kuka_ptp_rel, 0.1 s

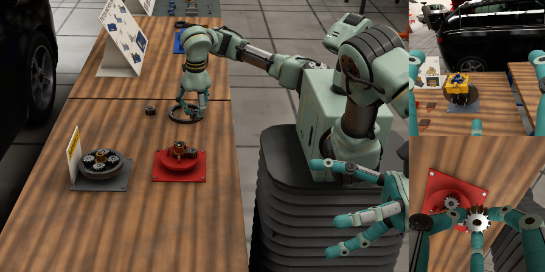R joints 95 44 -70 117 -130 141 31, 413 -203 1022, -1 0 -100, -99 16 1, 32, tips 0 -24 146, 21 12 145, -20 12 145. L joints 166 19 69 108 31 143 114, 218 590 1301, 98 3 -19, 11 -89 44, 142, tips 0 82 147, 71 -41 147, -71 -41 147. Torso joints 303. Base. Camera 432 1140 1793, -3 -84 -54, -100 2 2

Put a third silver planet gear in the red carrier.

R: PTP_REL {A1 -0.06, A2 -3.69, A3 -0.70, A4 -2.92, A5 -0.84, A6 -0.55, A7 3.81}
R: GRIP(16.8)
